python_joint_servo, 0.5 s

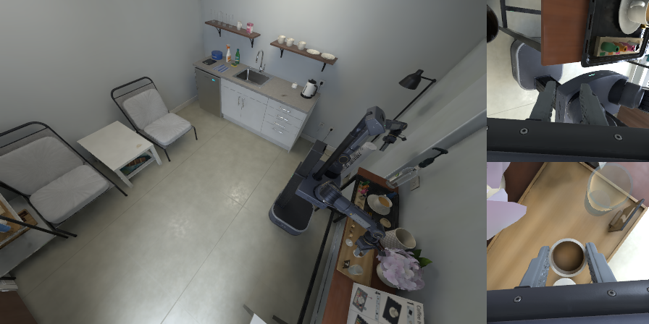R joints -64 -27 -78 110 -67 63 56, 351 -506 1089, 24 -29 -93, -77 -64 0, 44. L joints 12 7 -34 78 15 106 -43, 321 416 1216, 0 -57 -82, 0 -82 57, 31. Torso joints 584. Base. Camera -259 -1094 2167, -27 55 -79, 83 54 9
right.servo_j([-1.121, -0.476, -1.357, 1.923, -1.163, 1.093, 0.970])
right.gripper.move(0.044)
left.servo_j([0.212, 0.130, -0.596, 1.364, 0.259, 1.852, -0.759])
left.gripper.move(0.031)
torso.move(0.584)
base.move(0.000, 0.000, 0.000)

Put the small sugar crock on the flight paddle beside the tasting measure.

right.servo_j([-0.887, -0.470, -0.783, 2.010, -1.020, 1.391, 1.154])
right.gripper.move(0.035)
left.servo_j([0.212, 0.130, -0.596, 1.365, 0.259, 1.852, -0.760])
